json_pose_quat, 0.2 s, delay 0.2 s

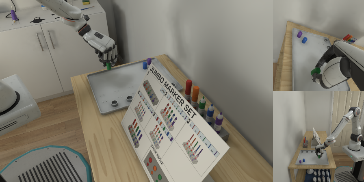R 584 -10 94, 0 -1 -100, 61 -79 0, 6, tips 22 48 177, 23 88 178, 9 63 90, -14 60 80, -31 59 73. Base. Camera 130 -900 715, 44 63 -64, 79 -61 -6
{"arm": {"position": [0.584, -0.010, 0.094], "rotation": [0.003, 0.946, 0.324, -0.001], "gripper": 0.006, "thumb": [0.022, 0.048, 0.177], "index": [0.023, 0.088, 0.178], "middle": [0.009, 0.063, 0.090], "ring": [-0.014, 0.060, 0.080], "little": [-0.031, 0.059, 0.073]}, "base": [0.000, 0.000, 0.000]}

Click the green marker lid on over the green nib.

{"arm": {"position": [0.591, -0.038, 0.188], "rotation": [0.002, 0.946, 0.325, -0.004], "gripper": 0.000, "thumb": [0.023, 0.070, 0.170], "index": [0.026, 0.066, 0.171], "ring": [-0.014, 0.061, 0.079], "little": [-0.030, 0.059, 0.072]}}
